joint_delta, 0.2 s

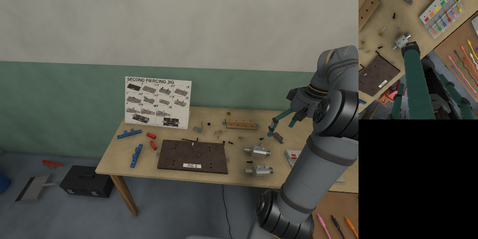R joints 32 -7 10 83 -33 105 -58, 484 -214 249, 0 0 -100, 0 -100 0, 128. Torso joints 668. Base. Camera 24 176 710, 75 7 -66, 9 -100 0

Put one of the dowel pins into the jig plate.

R498500508494499500502500 B511500500
